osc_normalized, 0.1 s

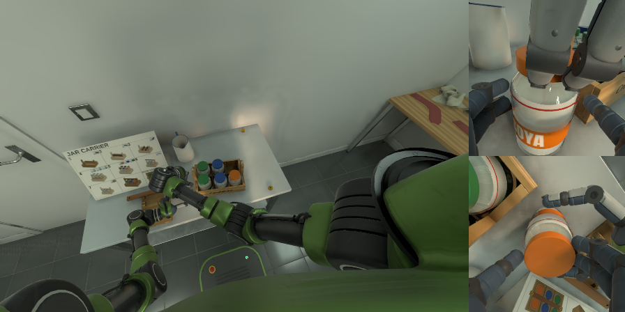R 519 136 122, 7 9 -99, -76 65 0, 55, tips 0 -36 146, 12 36 147, -12 37 147. L 512 145 67, 70 -69 -21, -70 -71 0, 85, tips 0 51 146, 12 -51 147, -12 -50 147. Base. Head -17 56. Camera 102 -18 926, 53 -16 -83, -29 -96 0

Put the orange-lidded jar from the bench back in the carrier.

[0.000, 0.000, 0.000, 0.000, 0.000, 0.000, 0.43, 0.000, 0.026, 0.001, 0.000, -0.026, 0.000, 0.000, 0.063, 0.001, -0.064, 0.062, 0.016, 0.000, 0.000, 0.000, -0.37, 0.000, 0.000, 0.000, 0.000, 0.000, 0.000, 0.000, 0.000, 0.000, 0.000, 0.000, 0.000, 0.000, 0.000]
